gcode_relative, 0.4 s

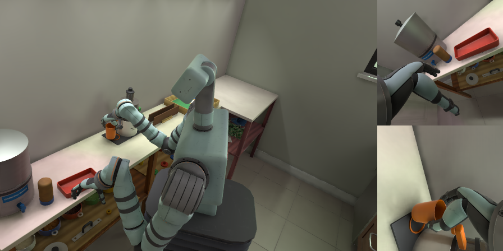R 511 -369 90, -3 -37 -93, 100 -8 0, 47, tips 12 9 104, 18 69 105, 3 69 105. L 379 141 125, 0 0 -100, -100 0 0, 81, tips 13 10 103, 18 -89 104, 3 -89 105. Base. Camera 75 776 883, 3 -86 -50, -97 -14 19

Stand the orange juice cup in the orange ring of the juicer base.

T1 G91 G1 X-7.2 Y-20.2 Z-3.2 A1.3 B-0.6 C0.0 S32.1
